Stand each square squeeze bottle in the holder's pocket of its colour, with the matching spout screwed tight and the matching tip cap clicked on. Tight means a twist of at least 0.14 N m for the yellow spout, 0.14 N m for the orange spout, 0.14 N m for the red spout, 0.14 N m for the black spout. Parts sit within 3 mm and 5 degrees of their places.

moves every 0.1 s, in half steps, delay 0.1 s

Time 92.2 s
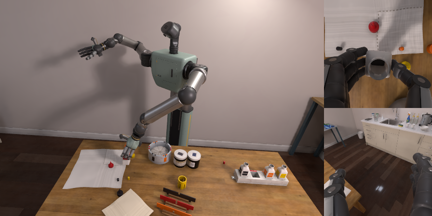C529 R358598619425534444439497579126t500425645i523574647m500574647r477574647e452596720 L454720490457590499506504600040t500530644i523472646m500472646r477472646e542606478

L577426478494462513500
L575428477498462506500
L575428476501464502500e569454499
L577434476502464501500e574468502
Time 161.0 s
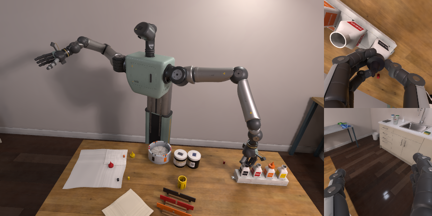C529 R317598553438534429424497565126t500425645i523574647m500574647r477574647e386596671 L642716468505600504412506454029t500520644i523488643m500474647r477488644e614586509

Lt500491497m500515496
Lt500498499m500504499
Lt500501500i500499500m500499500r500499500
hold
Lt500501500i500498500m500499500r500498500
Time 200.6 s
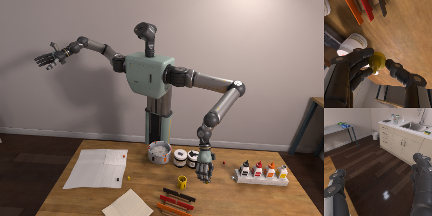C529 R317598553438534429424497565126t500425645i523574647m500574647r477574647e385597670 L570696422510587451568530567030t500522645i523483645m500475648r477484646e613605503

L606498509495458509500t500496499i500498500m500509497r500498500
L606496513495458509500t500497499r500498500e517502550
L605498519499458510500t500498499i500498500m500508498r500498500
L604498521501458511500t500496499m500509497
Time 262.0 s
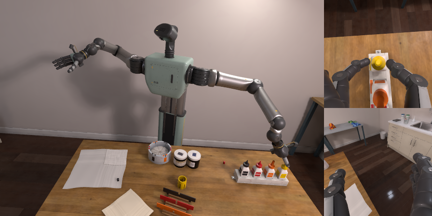C529 R352598543444534425419497559126t500425645i523574647m500574647r477574647e411597665 L702707465557582496483507402031t500525645i523399630m500477646r477399630e655612534

L453456474500510500500r500499499
L421468455500520500500e499496489
L400480443500524500500e497500474
L391484436500526500500e491498458
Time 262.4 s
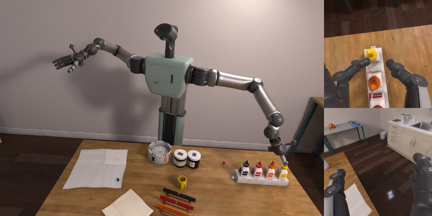C529 R352598543443534425419497559126t500425645i523574647m500574647r477574647e411597665 L692700460557582490474507404031t500525645i523397629m500477646r477398629e655611534

L391486436500526500500e489492449
L392488441500524500500e485492442
L391488444502524501500e481490434
L389488444500524500500e480488432
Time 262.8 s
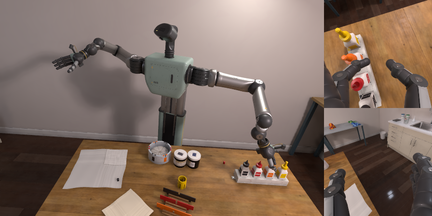C529 R352598543443534425419497559126t500425645i523574647m500574647r477574647e411597665 L668697446554582480456507410031t500525645i523397629m500477646r477398629e653610524

L386490447499526502500
L385492451499528502500
L385494457500528500500
L384498463500528500500
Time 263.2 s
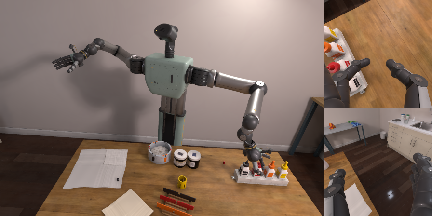C529 R351598542443534425419497559126t500425645i523574647m500574647r477574647e411597665 L642695434549582469439507421031t500525645i523397629m500477646r477398629e648607509

L382498469502528501500
L379498472501528502500
L378498474499526502500e447484431
L379498479500526500500e441484427
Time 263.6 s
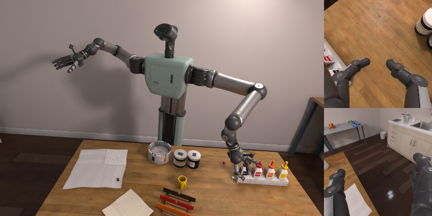C529 R351598542443534425419497559126t500425645i523574647m500574647r477574647e411597665 L615694426541582460424507436031t500525645i523397629m500477646r477398629e639605494

L378498482500526500500e436488432
L379500489499526502500e436490440
L376498490499526502500
L377498493500526500500
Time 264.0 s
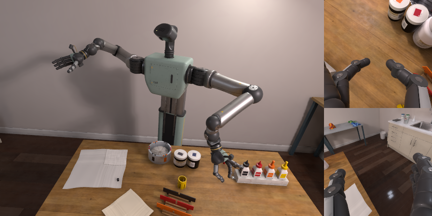C529 R351598542443534425419497559126t500425645i523574647m500574647r477574647e411597665 L588694422533582453413507452031t500525645i523397629m500477646r477398629e625601479

L376500498502528501500
L377500503502528501500
L378498507499526502500e412486457
L379498510499526502500e405476461
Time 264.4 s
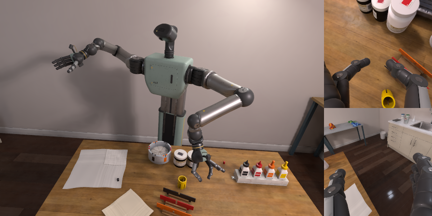C529 R351598542444534425419497559126t500425645i523574647m500574647r477574647e411597665 L560695421523582448405508471031t500525645i523397629m500477646r477398629e607601468

L378498512499526502500e405484467
L379498516500526500500
L380500520500528500500
L383506525502530501500
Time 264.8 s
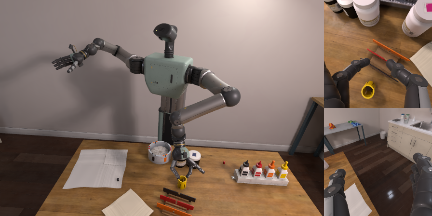C529 R351598543444534425419497559126t500425645i523574647m500574647r477574647e411597665 L533694424512582444401508490031t500525645i523397629m500477646r477398629e587598461

L386514530501530502500
L386522535499532502500
L391534540499530502500
L395542541499528502500
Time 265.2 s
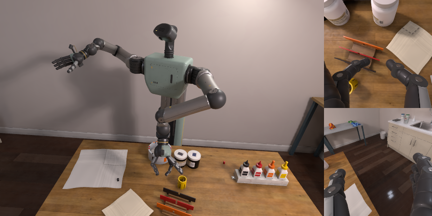C529 R351598543444534425419497559126t500425645i523574647m500574647r477574647e412597665 L506698430499582443401508513031t500525645i523397629m500477646r477398629e569601459

L399550542500526500500
L403556543500524500500
L404560546499522502500
L408562547499524502500
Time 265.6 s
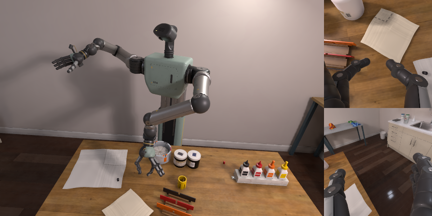C529 R351598543443534425419497559126t500425645i523574647m500574647r477574647e412597665 L482709439488582445406508532031t500525645i523397629m500477646r477398629e551609461

L407564549499526502500
L408564547499526502500
L410564545501524502500
L413562544501524502500
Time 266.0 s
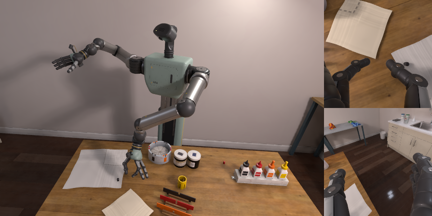C529 R351598543444534425419497559126t500425645i523574647m500574647r477574647e412597665 L461723450478582448413508549031t500525645i523397629m500477646r477398629e536620467

L427556538499522502500
L449548527500520500500
L473532515500514500500
hold
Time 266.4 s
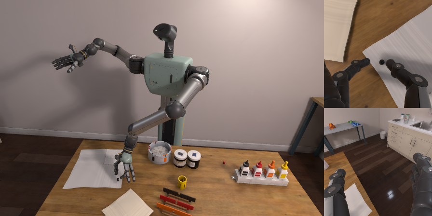C529 R351598543444534425419497559126t500425645i523574647m500574647r477574647e411597665 L444736458470583452423508563031t500525645i523397629m500477646r477398629e524628476

L502502501
hold
hold
hold
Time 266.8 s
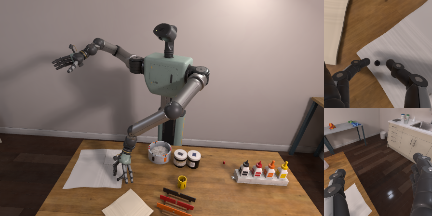C529 R351598543444534425419497559126t500425645i523574647m500574647r477574647e411597665 L443738459468582453424507565031t500525645i523397629m500477646r477398629e523629477

L504496501
L506496500
hold
hold
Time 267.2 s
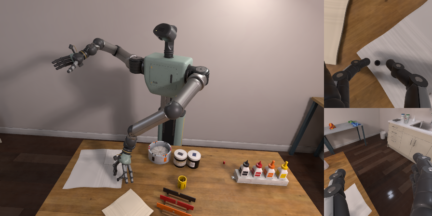C529 R351598543444534425419497559126t500425645i523574647m500574647r477574647e411597665 L443738459468582453424507565031t500525645i523397629m500477646r477398629e523629477

hold
L504514501
L504526501499500502500
L504528501
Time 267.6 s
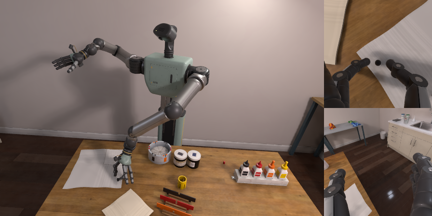C529 R351598543444534425419497559126t500425645i523574647m500574647r477574647e411597665 L443740459468582453424507565031t500525645i523397629m500477646r477398629e523630477

L502522501e504526509
L502514501
hold
hold
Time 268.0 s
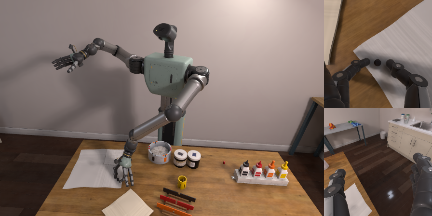C529 R351598543444534425419497559126t500425645i523574647m500574647r477574647e411597665 L443744458467582453424507565030t500525644i523397629m500477646r477398629e523634479

Lt500500501
L504498501m500501500
Lt500496500m500504500
Lt500495500
Lt500495500m500504500
Lt500495500m500504500
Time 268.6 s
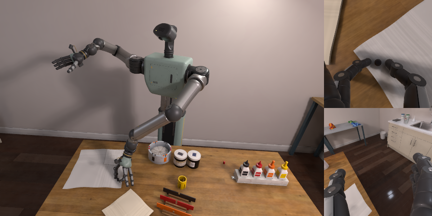C529 R351598543444534425419497559126t500425645i523574647m500574647r477574647e411597665 L443744458467582453424507565024t500522645i523397629m500480646r477398629e523634479

Lt500495500m500504500
Lt500495500m500504500
Lt500495500m500504500
Lt500495500m500504500
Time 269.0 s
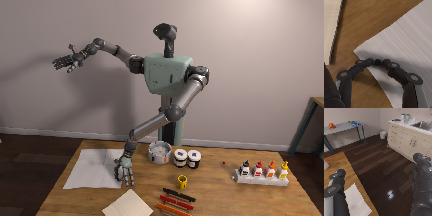C529 R351598543444534425419497559126t500425645i523574647m500574647r477574647e411597665 L443744458467582453424507565015t500517645i523397629m500485646r477398629e523634479

Lt500495500m500504500
Lt500496498m500506498
Lt500488494i500503502m500520491r500503503
Lt500480489i500506505m500531482r500506505
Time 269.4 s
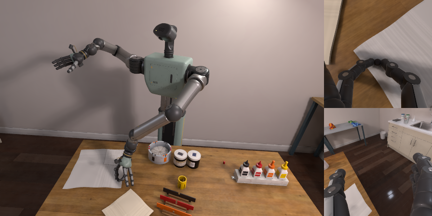C529 R351598543444534425419497559126t500425645i523574647m500574647r477574647e411597665 L443744458467582453424507565010t500514645i523398629m500487647r477398629e523634479

Lt500486494i500506505m500522489r500506505
Lt500491496i500506505m500515493r500506505
Li500506505r500506505
Li500507505r500507505
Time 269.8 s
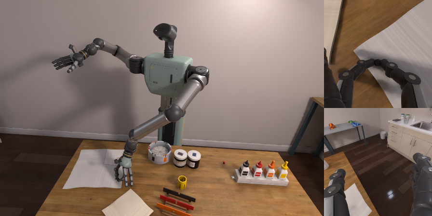C529 R351598543444534425419497559126t500425645i523574647m500574647r477574647e412597665 L443744458467582453424507565008t500513644i523405635m500488646r477404635e523634479

Li500507505r500507504
Lr500507504
Li500504502r500507504
Li500502501m500516493r500507504
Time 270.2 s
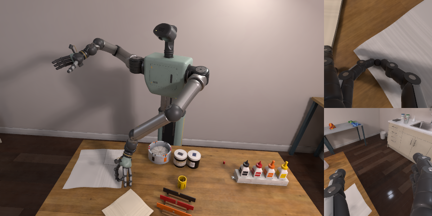C529 R351598543444534425419497559126t500425645i523574647m500574647r477574647e412597665 L443744458467582453424507565008t500513644i523412640m500488646r477413640e523634479

L504494501i500502501r500507504
L507476498500498500500i500504502
L517454492500496500500
L541442480500490500500
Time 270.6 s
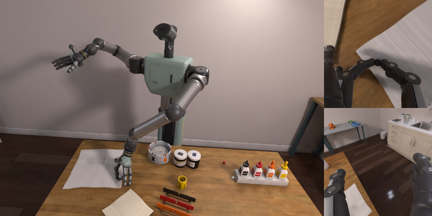C529 R351598543444534425419497559126t500425645i523574647m500574647r477574647e412597665 L444741458468582453423507564008t500513644i523416642m500488646r477420645e524633478

L563436468500482500500t500490496i500503501m500518492
L575436461500478500500t500488495i500503501m500521490
L578438460500478500500t500485493i500503501m500525487
L578440458500478500500t500483492i500503501m500528485
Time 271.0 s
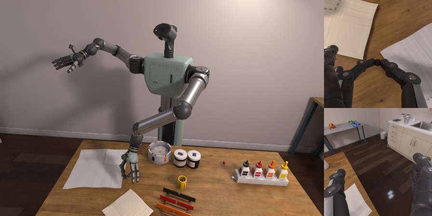C529 R351598543444534425419497559126t500425645i523574647m500574647r477574647e412597665 L458728451474582449416507554007t500513644i523420644m500488646r477421645e534624469

L578438458500476500500t500481490m500530482
L580440458500478500500t500478488m500533479
L580442460500480500500
L582442461500480500500t500479489
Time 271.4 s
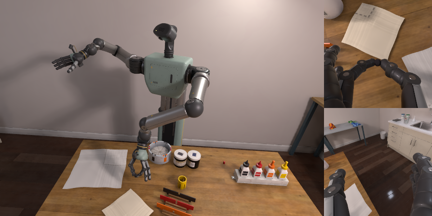C529 R351598543444534425419497559126t500425645i523574647m500574647r477574647e412597665 L475714441482582445408506539006t500512644i523422645m500489646r477421645e547616463

L586446462501480498500
L587450464501480498500
L591454465498478499500
L594462468498476499500
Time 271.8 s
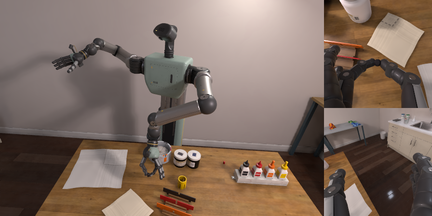C529 R351598543444534425419497559126t500425645i523574647m500574647r477574647e412597665 L493703433491582444403506525006t500512644i523422645m500488646r477421645e562609460

L597468471500474500500t500482491m500530482
L600480476500472500500t500480490m500532481e556482501
L605488480501472498500t500481491m500530482r500501500e547470503
L606494486501474498500t500484493i500501501m500527485e548472505
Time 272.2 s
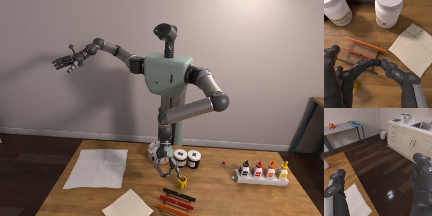C529 R351598543444534425419497559126t500425645i523574647m500574647r477574647e412597665 L515697427502582443400506505006t500512644i523422645m500488646r477421645e576604459

L604498492500476500500t500490496i500503501m500519491r500502501e559484510
L609500497500478500500t500492497i500502501m500515493r500502501
L608498499500478500500r500501500
L609500506501478498500i500499500
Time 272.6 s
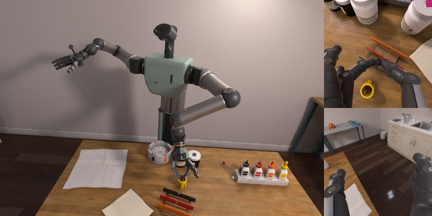C529 R351598543444534425419497559126t500425645i523574647m500574647r477574647e412597665 L538697425513582444401506487008t500513644i523424646m500488646r477423646e590600462

L607498509501478498500
L604498515498478499500
L605500519498478499500
L606500523500478500500
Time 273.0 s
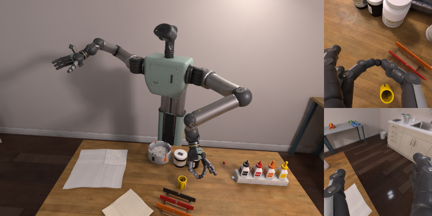C529 R351598543444534425419497559126t500425645i523574647m500574647r477574647e411597665 L562697427522582447405507470008t500513644i523423646m500488646r477423645e606600468

L602498529500478500500
L600498534500476500500e562500545
L600498536501476498500e559502548
Re499498498 L596500542501478498500e561510555
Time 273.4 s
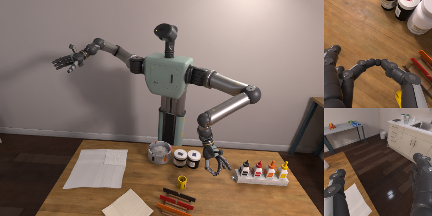C529 R351598543444534425419497559126t500425645i523574647m500574647r477574647e411597665 L585697433531582452411506454008t500513644i523423646m500488646r477423645e623601477

L597502548500478500500e563510563
L594498551500478500500
L585496551500480500500i500499499r500499500
L556500537501486498500
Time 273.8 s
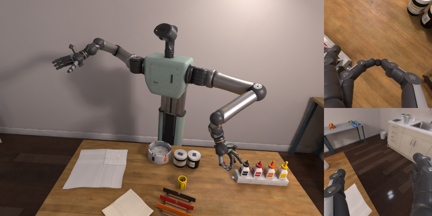C529 R351598543444534425419497559126t500425645i523574647m500574647r477574647e411597665 L605697443538582458420506440008t500513644i523423646m500488646r477423645e637603492

L524500517
L509498507498496499500
L509498507
L510498509500498500500
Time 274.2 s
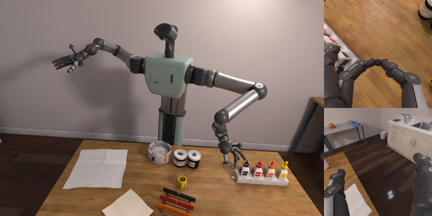C529 R351598542444534425419497559126t500425645i523574647m500574647r477574647e411596665 L611697447541582459423506436008t500513644i523422645m500488646r477422645e642605499

L512500510
L512500510500498500500
L510498509500496500500
L508500508
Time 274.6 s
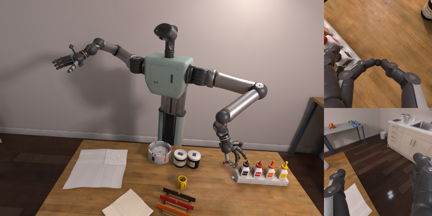C529 R351598543444534425419497559126t500425645i523574647m500574647r477574647e411596665 L614697449541582460424507435008t500513644i523422645m500488646r477422645e644606501

L506502510500498500500
L507502510
L512500510500498500500
L514498508
